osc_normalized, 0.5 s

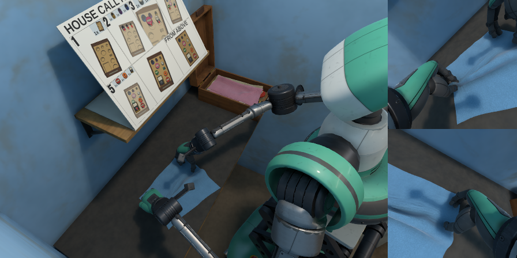R 465 194 20, -16 9 -98, 99 0 -16, 48, tips 15 15 124, 24 78 125, 6 78 125, -10 40 66, -22 39 60. L 416 386 21, 5 -8 -100, -100 1 -5, 0, tips 14 -38 125, 24 -49 125, 7 -50 125, -10 -41 57, -21 -41 52. Base. Camera 28 568 912, 47 -45 -76, -72 -70 -3

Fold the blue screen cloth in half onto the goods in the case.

[-0.051, -0.003, 0.082, -0.003, -0.071, -0.001, -0.03, 0.000, 0.000, 0.000, 0.000, 0.000, 0.000, 0.000, -0.041, -0.006, 0.000, 0.000, 0.000, 0.000, 0.000, 0.000, 0.000, 0.000, 0.000, 0.000, 0.000, 0.000, 1.00, 0.000, 0.000, 0.000, 0.000, 0.000, 0.000, 0.000, 0.000, 0.000, 0.002, -0.012, -0.004, -0.002, -0.006, -0.002, 0.000, 0.000, 0.000]
